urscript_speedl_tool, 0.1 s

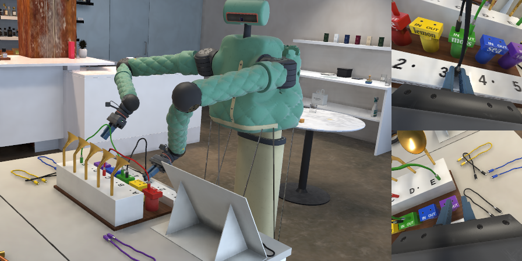R -410 563 1999, -54 76 -35, -53 1 85, 23. L -185 711 1875, -63 52 -58, -67 0 74, 13. Base. Camera 780, 2 25 97, 100 -6 0

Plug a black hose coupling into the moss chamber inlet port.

speedl(in_tool([0.000, 0.000, 0.000, 0.00, 0.00, 0.00]), a=5) # right
rq_move(201) # right
speedl(in_tool([0.001, 0.000, 0.000, -0.02, -0.05, 0.00]), a=5) # left
rq_move(193) # left
set_base([0.000, 0.000, 0.00])
